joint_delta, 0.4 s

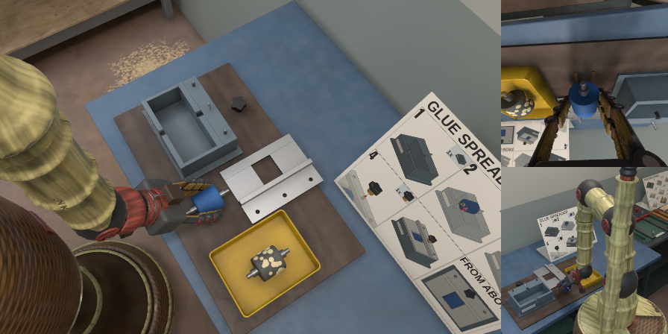R joints 30 15 60 108 -12 -40 -1, 458 -204 69, 57 -18 -80, 29 96 0, 55. Torso joints 366. Camera 328 -405 832, 31 22 -92, 66 -75 4

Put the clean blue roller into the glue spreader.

R394415458564596563512487
